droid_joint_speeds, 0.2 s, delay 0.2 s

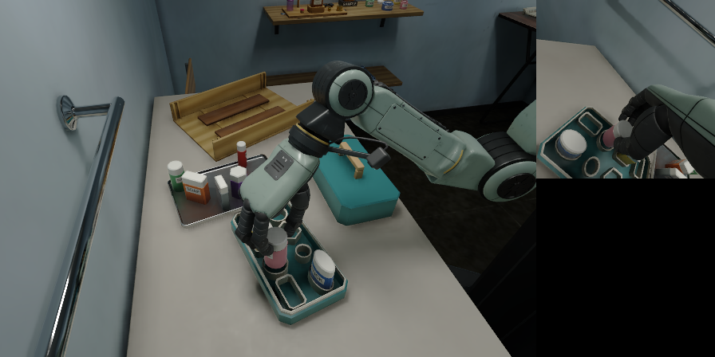R joints 8 21 102 18 -91 -26, 667 2 108, 0 0 -100, 91 41 0, 31, tips 20 30 149, 31 80 150, 8 81 150, -13 51 67. Torso joints 634. Base. Camera 739 336 553, -13 -73 -67, -99 17 0

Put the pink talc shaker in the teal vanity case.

[0.00, -0.10, 0.02, -0.01, 0.16, -0.06, 0.86, 0.000, 0.000, 0.000, 0.000, 0.000, 0.000, 0.000, 0.000, 0.000, 0.000, 0.000, 0.000, 0.000, 0.000, 0.000, 0.00]
